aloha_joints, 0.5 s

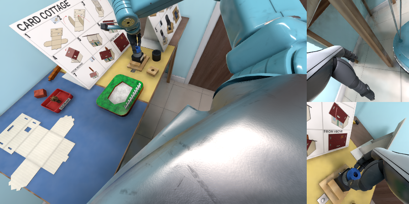R joints 123 46 -122 103 64 -81 110, 585 -328 879, 0 0 -100, 63 -77 0, 37, tips 15 19 124, 21 71 125, 4 71 126. L joints -38 56 -35 95 -96 -25 133, 108 347 507, 0 0 -100, -94 34 0, 96, tips 15 12 123, 21 -106 124, 4 -106 125. Torso joints 201. Base. Camera 161 -44 1234, 34 -32 -89, -69 -72 0
[-0.665, 0.981, -0.602, 1.666, -1.677, -0.435, 2.322, 1.00, 0.015, 0.012, 0.123, 0.021, -0.106, 0.124, 0.004, -0.106, 0.125, 2.149, 0.811, -2.130, 1.791, 1.109, -1.415, 1.928, 0.39, 0.015, 0.019, 0.124, 0.021, 0.071, 0.125, 0.004, 0.071, 0.126, 0.201, 0.000, 0.000, 0.000]

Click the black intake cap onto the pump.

[-0.661, 0.978, -0.605, 1.661, -1.681, -0.433, 2.326, 1.00, 0.015, 0.012, 0.123, 0.021, -0.106, 0.124, 0.004, -0.106, 0.125, 2.278, 1.109, -2.161, 1.951, 1.056, -1.177, 1.402, 0.71, 0.015, 0.006, 0.124, 0.021, 0.089, 0.126, 0.004, 0.088, 0.125, 0.202, 0.000, 0.000, 0.000]
